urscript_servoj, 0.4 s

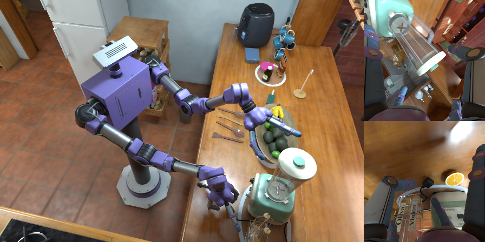R joints 62 -10 50 36 -117 -10, 832 -119 1037, 28 8 -96, 51 83 22, 62, tips 0 -41 179, 145 0 159, 0 41 179, -145 0 159. L joints 75 -12 66 29 -97 -63, 901 90 1406, 84 -19 -50, 21 98 0, 162, tips 0 91 179, 142 0 161, 0 -91 179, -144 0 160. Camera 929 -616 2275, -38 51 -77, 80 60 0
servoj([1.0835, -0.1823, 0.8665, 0.6342, -2.0443, -0.1744]) # right
rq_move(175) # right
set_thumb([0.000, -0.041, 0.179]) # right
set_index([0.145, 0.000, 0.159]) # right
set_middle([0.000, 0.041, 0.179]) # right
set_ring([-0.145, 0.000, 0.159]) # right
servoj([1.3068, -0.2106, 1.1445, 0.4988, -1.6930, -1.1052]) # left
rq_move(43) # left
set_thumb([0.000, 0.091, 0.179]) # left
set_index([0.142, 0.000, 0.161]) # left
set_middle([0.000, -0.091, 0.179]) # left
set_ring([-0.144, 0.000, 0.160]) # left

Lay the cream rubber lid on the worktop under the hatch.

rq_move(174) # right
set_index([0.146, 0.000, 0.158]) # right
set_ring([-0.146, 0.000, 0.158]) # right
servoj([1.4513, -0.2040, 0.7915, 0.3919, -1.4220, -1.1749]) # left
rq_move(40) # left
set_thumb([0.000, 0.092, 0.179]) # left
set_index([0.147, 0.000, 0.157]) # left
set_middle([0.000, -0.092, 0.179]) # left
set_ring([-0.147, 0.000, 0.157]) # left
